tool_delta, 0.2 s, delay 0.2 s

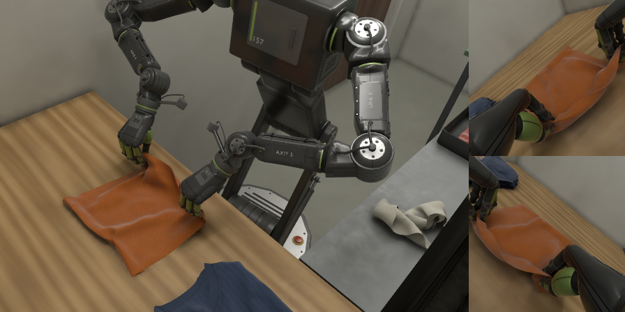R -153 915 953, 10 99 -8, -52 -1 -86, 0, tips 16 41 125, 22 51 126, 6 48 126, -12 47 122, -28 49 109. L -6 915 808, -6 100 8, 85 1 53, 0, tips 15 -40 125, 22 -51 126, 7 -51 127, -13 -47 122, -28 -49 109. Base. Camera 964, 8 67 74, 99 -11 0

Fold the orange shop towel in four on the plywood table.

R501486513501501500500t504537480i497479490m500489494r500500500l500500500 L502515512498500500500t504464481i497521490m499512493r500500500l500500500
